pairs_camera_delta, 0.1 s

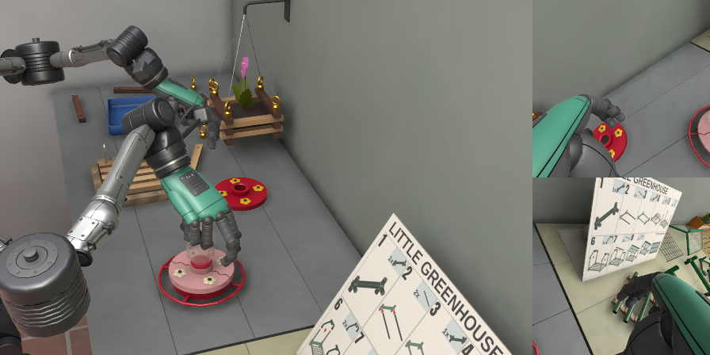R -92 108 1106, -3 84 53, 78 35 -51, 72, tips 15 4 125, 24 91 125, 6 90 125, -10 41 66, -21 39 59. L -156 -68 1377, 0 94 35, -97 8 -21, 78, tips 15 0 124, 24 -94 125, 6 -93 125, -10 -40 66, -21 -39 60. Base. Camera 881, 2 -85 -53

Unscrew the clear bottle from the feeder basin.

R: position x=-2 y=-11 z=+4 rotation rx=-0.2 ry=+9.5 rz=+6.4 grip=+1 thumb thumb_x=+0 thumb_y=+0 thumb_z=+0 index index_x=+0 index_y=+0 index_z=+0 middle middle_x=+0 middle_y=+0 middle_z=+0 ring ring_x=+0 ring_y=+0 ring_z=+0 little little_x=+0 little_y=+1 little_z=+0 | L: position x=+3 y=+11 z=-3 rotation rx=-2.0 ry=+1.2 rz=+0.3 grip=+1 thumb thumb_x=+0 thumb_y=+0 thumb_z=+0 index index_x=+0 index_y=+0 index_z=+0 middle middle_x=+1 middle_y=+0 middle_z=+0 ring ring_x=+0 ring_y=+0 ring_z=+0 little little_x=+0 little_y=+0 little_z=+0 | base forward=+0 left=+0 turn_left=+0.0
